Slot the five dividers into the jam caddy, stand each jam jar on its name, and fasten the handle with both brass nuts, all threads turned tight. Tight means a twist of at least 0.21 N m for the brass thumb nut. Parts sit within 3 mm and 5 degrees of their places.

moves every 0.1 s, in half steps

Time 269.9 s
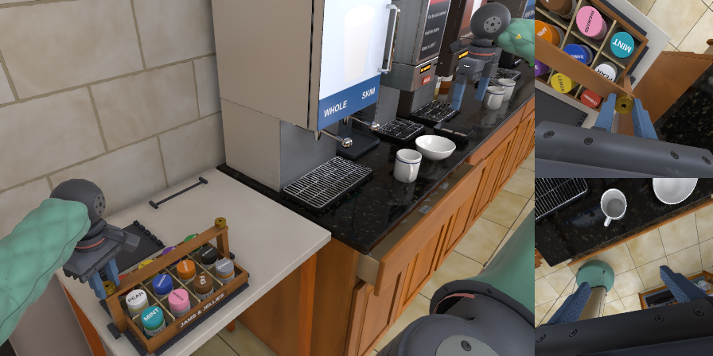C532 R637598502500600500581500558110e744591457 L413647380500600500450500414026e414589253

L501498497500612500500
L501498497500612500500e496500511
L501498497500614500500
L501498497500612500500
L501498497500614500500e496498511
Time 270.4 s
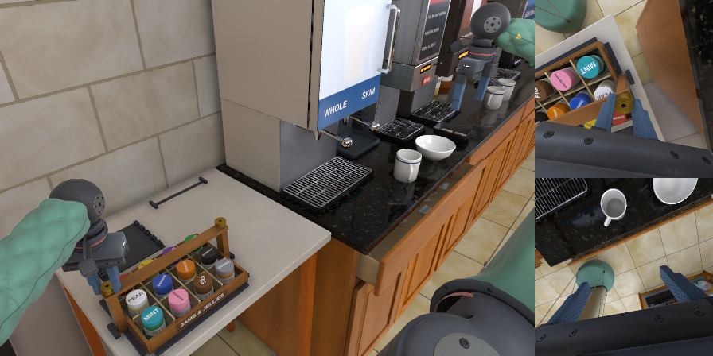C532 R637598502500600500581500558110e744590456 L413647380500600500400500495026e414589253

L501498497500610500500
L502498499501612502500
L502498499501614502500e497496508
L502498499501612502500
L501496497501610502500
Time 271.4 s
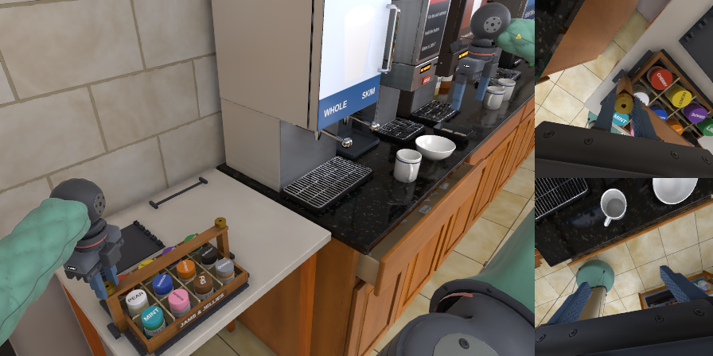C532 R637598502500600500581500558110e744591456 L413647380500600500536500593026e414589254

L501496497500612500500
L501496497500614500500
L501496497500610500500e497496508
L501496497500602500500
L501496497500568500500
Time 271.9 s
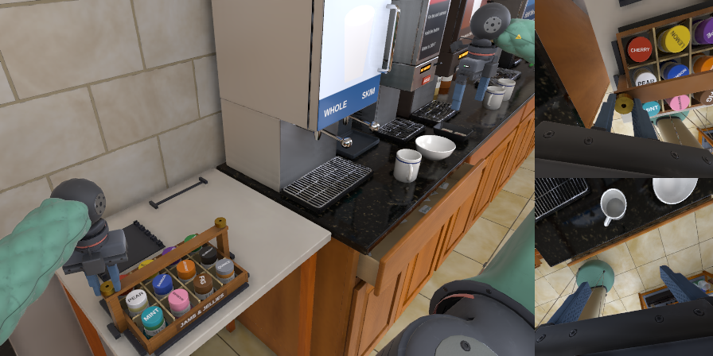C532 R637598502500600500581500558110e744591456 L413647380500600500597500525026e414589254

L501496497500526500500
hold
hold
L501496497500488500510
L501496497502468499500
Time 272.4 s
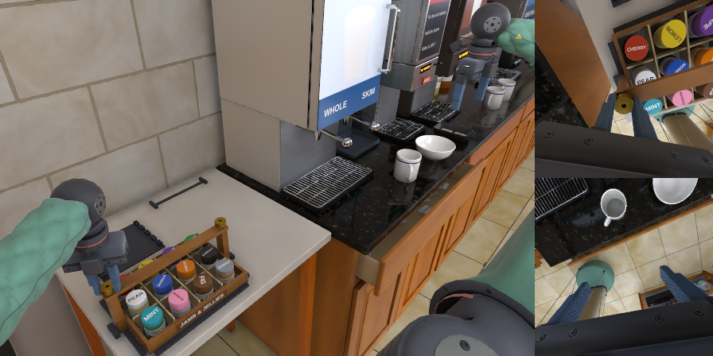C532 R637598502500600500581500558110e744591457 L413647380500600500597500525030e414589254

L501496497502434499500
L501498497500404500500e496496511
L501498497500388500500
L502498499500386500500
L501500497500384500500e497496508
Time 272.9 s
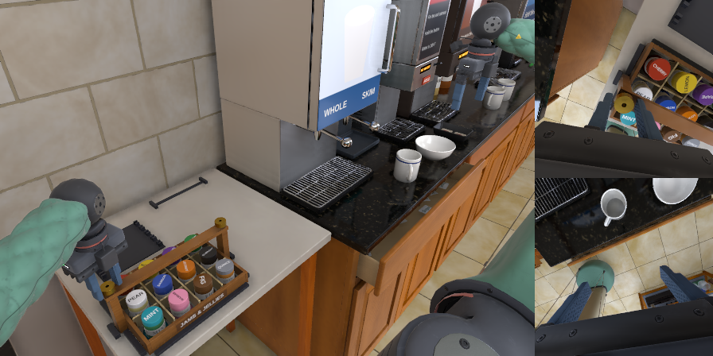C532 R637598502500600500581500558110e744590456 L413647380500600500543500591036e414589253

L499498498500382500500
L499496498500382500500
L502496499500382500500
L501498497500384500500e496496511
L501498497500384500500
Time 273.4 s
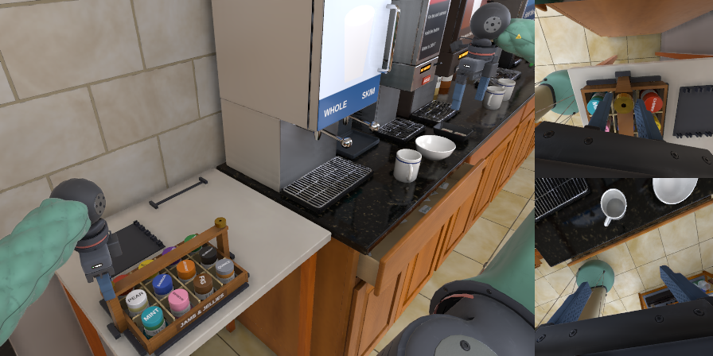C532 R637598502500600500581500558110e744591457 L413647380500600500443500583036e414589254

L501498497500386500500
L502498499500386500500e496492511
L501498497500386500500
L501496497500386500500
L501498497502384499500
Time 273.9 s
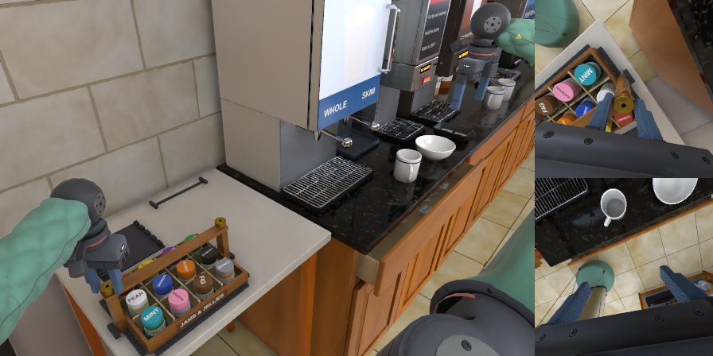C532 R637598502500600500581500558110e744590457 L413647380500600500400500494036e414588254

L501498497502382499500e498496505
L501498497500386500500
L502496499500386500500
L502498499500382500500
L501498497500384500500e496498511
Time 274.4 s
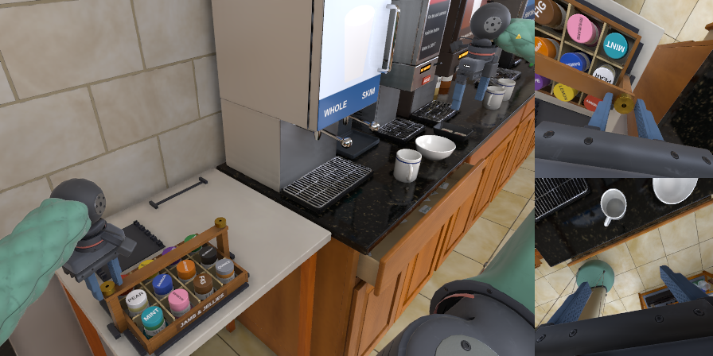C532 R637598502500600500581500558110e744591457 L413647380500600500454500411036e414589254

L501498497500386500500
L501496497500392500500e497492508
L501498497500428500500
hold
hold
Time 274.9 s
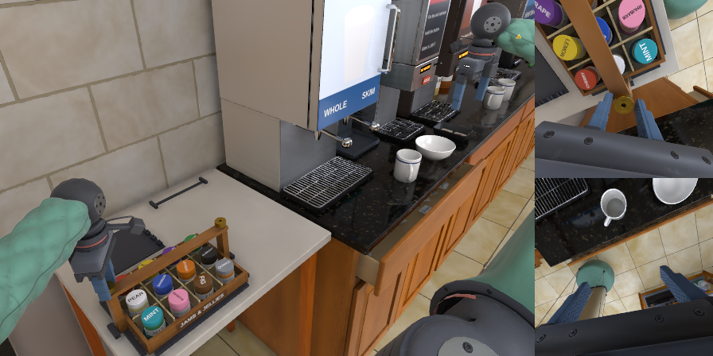C532 R637598502500600500581500558110e744591457 L413647380500600500514500401036e414588254

hold
L501498497502514499464
L501498497502532499500
L501498497500564500500
L501496497501596502500
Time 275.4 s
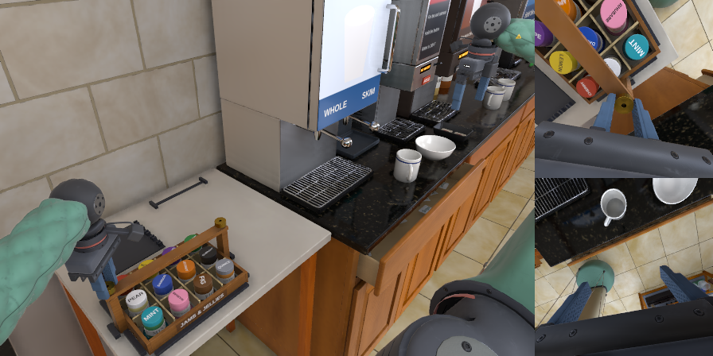C532 R637598502500600500581500558110e744591457 L413647380500600500481500402027e414588254

L501496497501614502500e497494513
L501496497500616500500
L501496497500618500500
L501496497498614501500
L501496497498616501500e496496513
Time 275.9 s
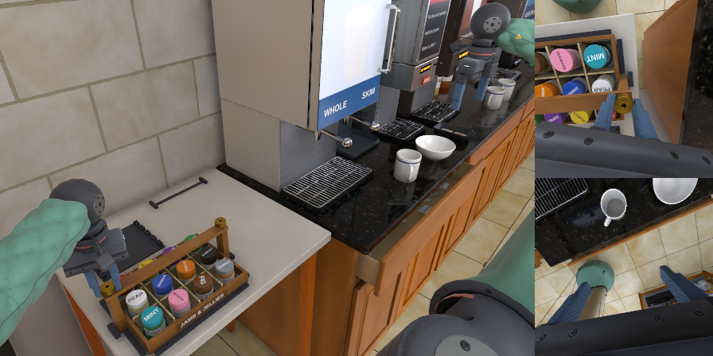C532 R637598502500600500581500558110e744591457 L413647380500600500406500465027e414589253

L502496499500618500500
L502496499501618502500
L501496497501616502500e497496508
L501496497500618500500
L501496497500614500500
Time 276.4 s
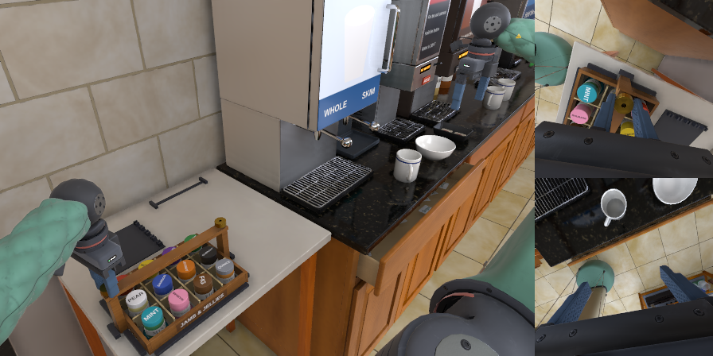C532 R637598502500600500581500558110e744590456 L413647380500600500422500563027e414588254

L502496499500592500500
L502496499500570500500
L502496499500560500500e496494511
L501496497500558500500
L501496497500558500500
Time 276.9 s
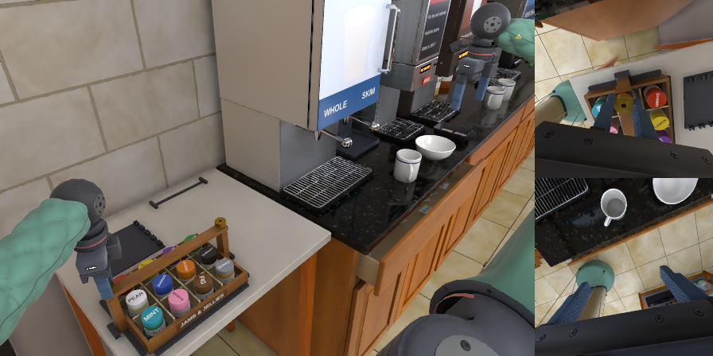C532 R637598502500600500581500558110e744591456 L413647380500600500473500596027e414589254

L501496497500558500500
L502496499500556500500
L502496499500558500500
L502496499500556500500e496494511
L501496497500554500500
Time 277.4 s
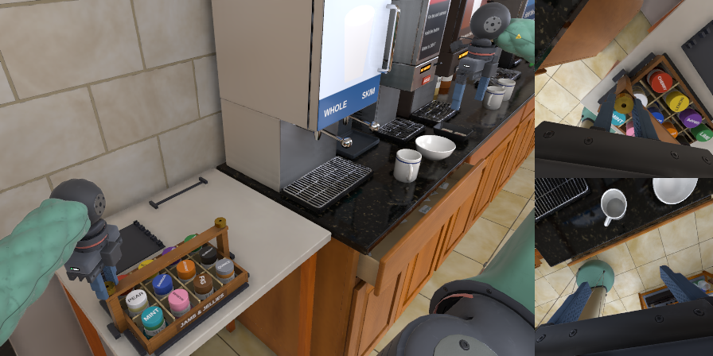C532 R636598502500600500581500558110e744591457 L413647380500600500523500597027e414589254

L502498499500494500500
hold
hold
hold
hold
L502498499500506500500
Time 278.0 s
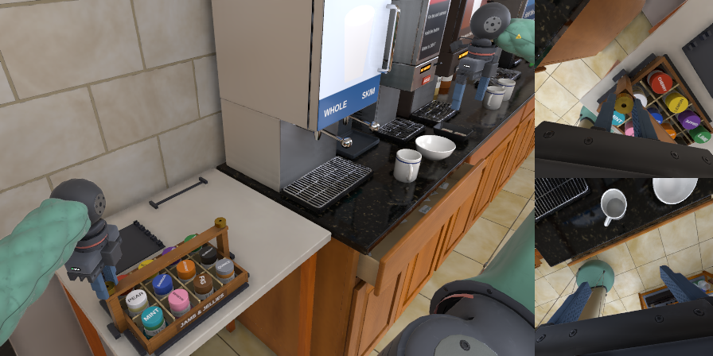C532 R636598502500600500581500558110e744591457 L413647380500600500515500599026e414589254

L502498499500512500500
L502498499500512500500
hold
hold
L502498499500504500534
hold
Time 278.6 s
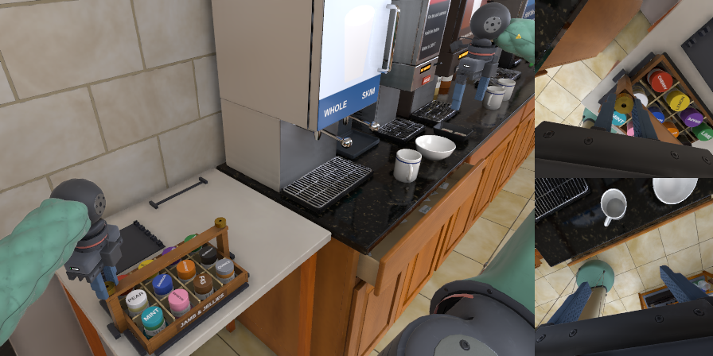C532 R637598502500600500581500558110e744590457 L413647380500600500520500598026e414589254

hold
hold
hold
hold
L500494496
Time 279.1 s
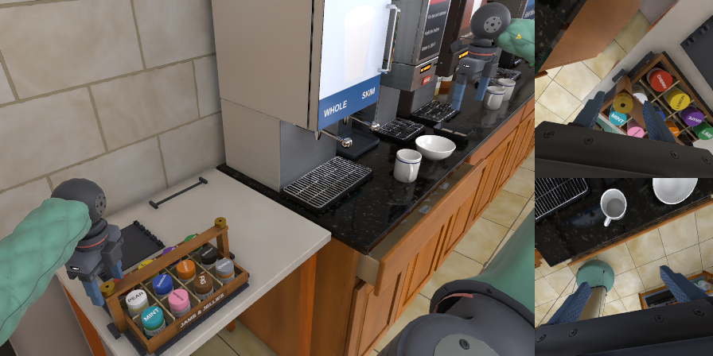C532 R637598502500600500581500558110e744591456 L413647381500600500521500598060e414589254

L501484497
L503468496
L515438495
L530410489
L546398484
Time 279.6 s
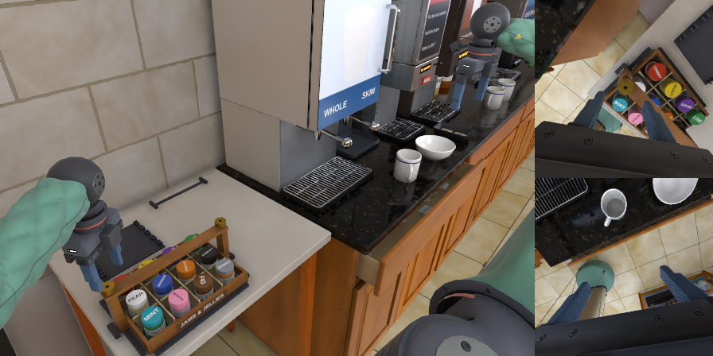C532 R636598502500600500581500558110e744591457 L417633379500600500521500598060e414587253

L555402479
L545424482
L528452488e499484503
L511478495
L503492496
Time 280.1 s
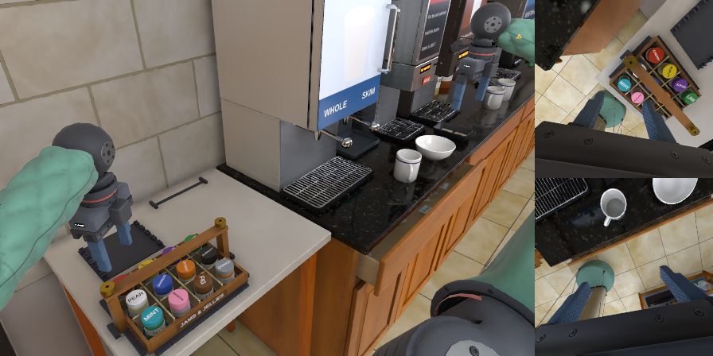C532 R637598502500600500581500558110e744590457 L425620377500600500521500598060e415584252

L501498497
hold
hold
hold
hold
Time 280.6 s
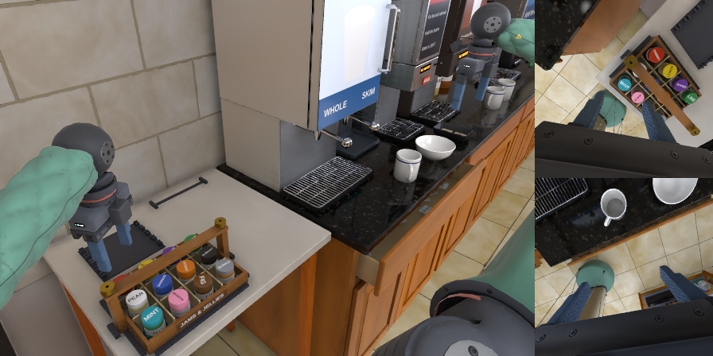C532 R637598502500600500581500558110e744591457 L425620376500600500521500598060e415584252

hold
hold
hold
hold
hold
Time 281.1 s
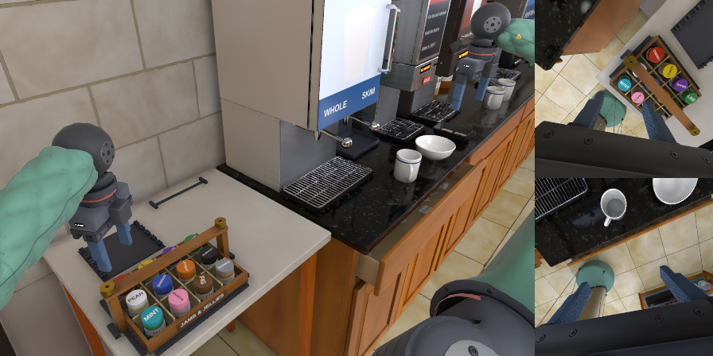C532 R637598502500600500581500558110e744590457 L425620377500600500521500598060e415584252

done
